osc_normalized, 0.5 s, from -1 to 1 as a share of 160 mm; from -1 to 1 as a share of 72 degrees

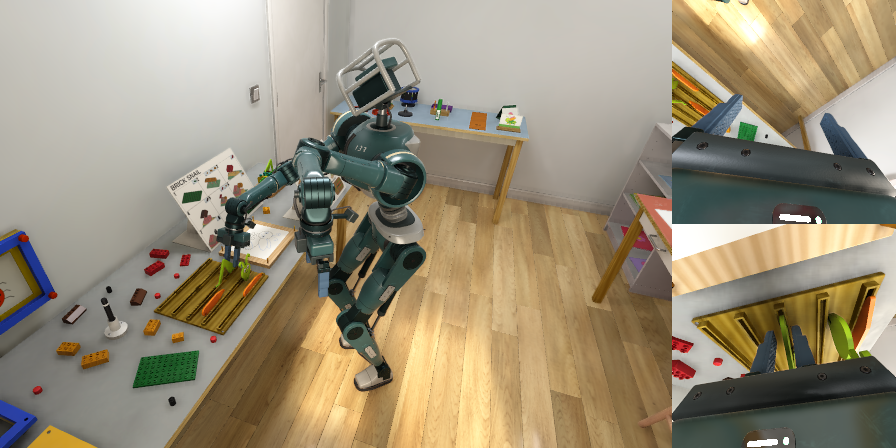R 589 46 43, 21 28 -94, -81 59 0, 23. L 390 546 363, 0 0 -100, 0 100 0, 110. Base. Camera 545 1190 932, -25 -80 -55, -96 28 3

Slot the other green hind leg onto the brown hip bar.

[-0.002, 0.000, 0.005, 0.000, 0.000, 0.000, 1.00, 0.000, 0.000, 0.000, 0.000, 0.000, 0.000, -1.00, 0.000, 0.000, 0.000]
